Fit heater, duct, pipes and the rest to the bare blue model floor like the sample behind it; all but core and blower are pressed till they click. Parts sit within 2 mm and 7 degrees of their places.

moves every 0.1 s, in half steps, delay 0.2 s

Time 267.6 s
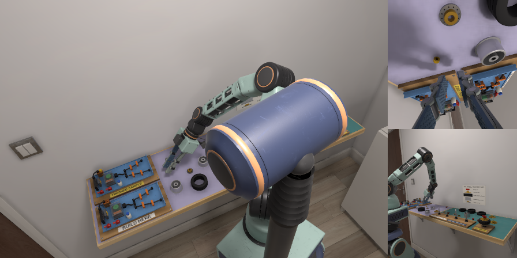C544 R447735438443578476538500408024e544622422

R491482496521500447500
R488482497521500447500
R484486496522500450500
R484494496518500457500
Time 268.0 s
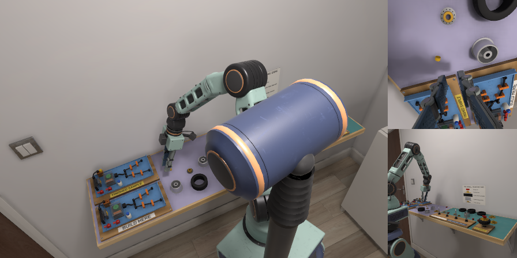C544 R444731436476597489539499408024e518609404

R488498497514500468500
R494502501509500481500
hold
R500500500
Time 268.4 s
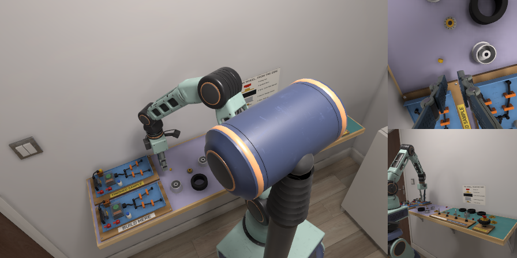C544 R442730436500600500538500408024e505611399

hold
R500500500500502500497
R502504509501512494500
R504508519505528487500
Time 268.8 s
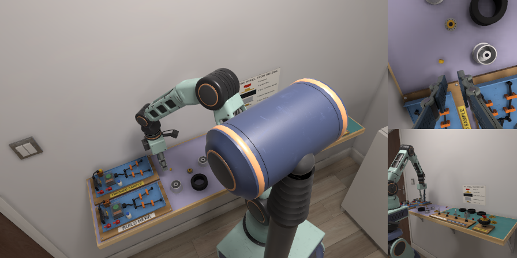C544 R442730436500600500538500408022e505611399

R506512526506544477500
R508514529505556470500
R506516526503552472500
R506516520501538480500
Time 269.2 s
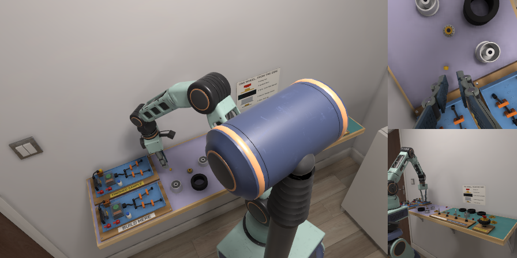C544 R443732441516599501508499400021e495617401

R504510511501520488500
R501504502
hold
R502500500
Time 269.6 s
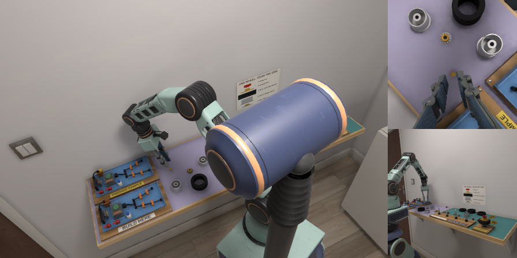C544 R443734443526596497490500400021e489623403

hold
hold
R500514500500502500500
R500528500
R500540500
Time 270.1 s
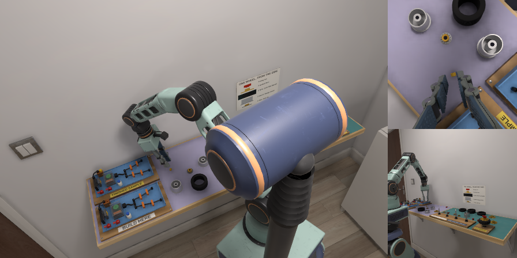C544 R444735443526597497490500400021e489623403

R500542500
R500534500
R498526500
hold
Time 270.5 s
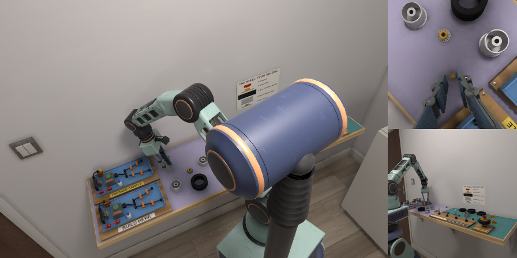C544 R444743443526596497489500401021e486627405

R500504500
hold
hold
R500500500500500500479
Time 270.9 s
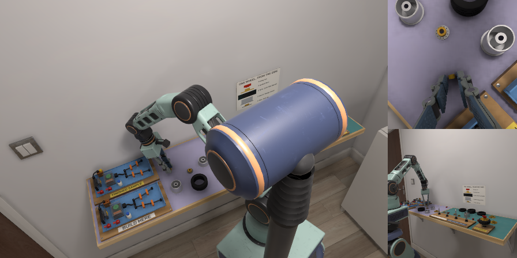C544 R444745443526597497489500401021e486627406

hold
hold
hold
hold
hold
